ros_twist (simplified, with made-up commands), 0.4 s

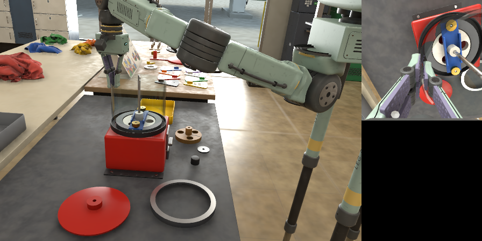R 793 -102 260, -1 0 -100, -97 24 1, 3. Base. Camera 568 794 554, 1 -91 -42, -100 -4 6

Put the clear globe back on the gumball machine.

twist: {linear: {x: 0.000, y: -0.001, z: -0.018}, angular: {x: 0.00, y: 0.00, z: 0.00}}
gripper: {position: 0.000}
cmd_vel: {linear: {x: 0.000, y: 0.000}, angular: {z: 0.000}}
